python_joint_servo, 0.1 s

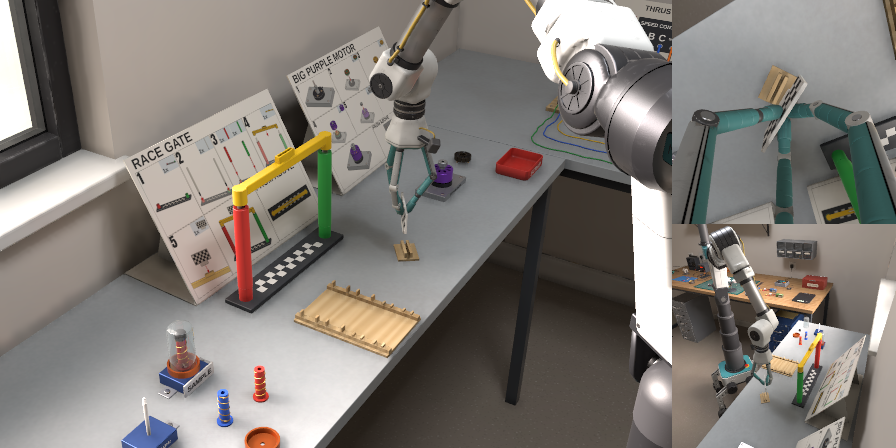R joints 13 115 -85 91 143 -28 -38, 38 -782 111, 1 0 -100, 96 -28 1, 3, tips 0 -8 200, 7 4 199, -7 4 199. Torso joints 487. Base. Camera 631 589 957, -27 -82 -51, -95 31 1
arm.servo_j([0.226, 2.002, -1.492, 1.594, 2.492, -0.494, -0.671])
arm.gripper.move(0.003)
arm.move_thumb(0.000, -0.008, 0.200)
arm.move_index(0.007, 0.004, 0.199)
arm.move_middle(-0.007, 0.004, 0.199)
torso.move(0.487)
base.move(0.000, 0.000, 0.000)

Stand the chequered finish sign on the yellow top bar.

arm.servo_j([0.168, 2.101, -1.363, 1.637, 2.489, -0.582, -0.502])
arm.gripper.move(0.000)
arm.move_thumb(0.000, 0.003, 0.196)
arm.move_index(0.003, -0.004, 0.197)
arm.move_middle(-0.003, -0.004, 0.196)
